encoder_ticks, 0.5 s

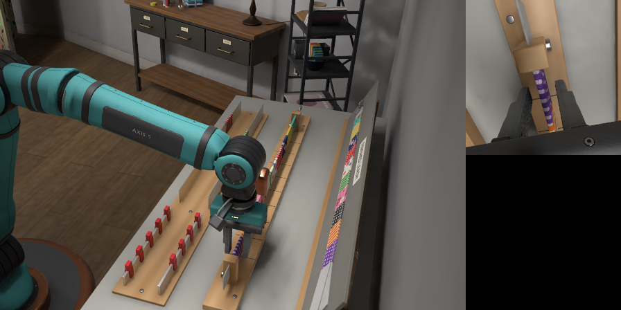R joints -18 13 90 0 77 -91, 752 219 59, 0 0 -100, -95 -33 0, 30. Camera 1203 -444 799, -49 69 -53, 81 59 2
1848,2195,3068,2047,2927,1009,30

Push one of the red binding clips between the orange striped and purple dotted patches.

1872,2131,3095,2047,2963,985,30
